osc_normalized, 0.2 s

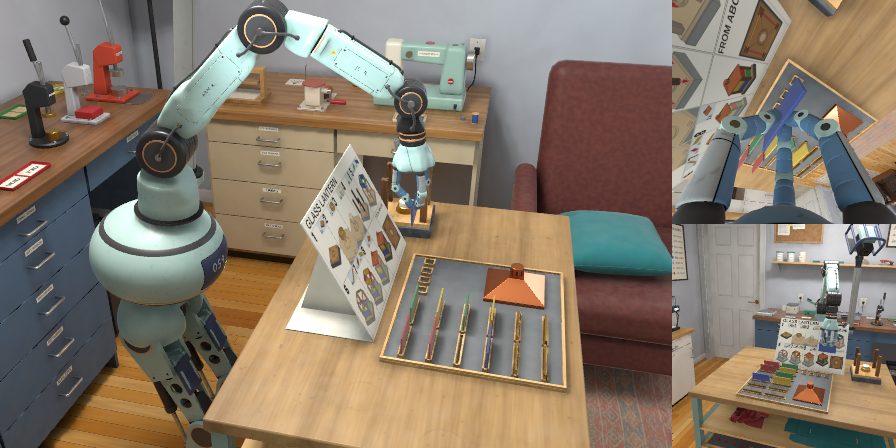R 564 77 1038, 10 -1 -100, 100 2 10, 1, tips 0 -11 146, 6 4 146, -6 4 146. Base. Camera 742 -1400 1780, -21 85 -48, 97 24 0

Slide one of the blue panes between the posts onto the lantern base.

[-0.145, 0.310, 0.072, 0.015, 0.038, 0.010, 1.00, 0.000, 0.000, 0.000, 0.000, 0.000, 0.000, 0.000, 0.000, 0.000, 0.000, 0.000, 0.000]
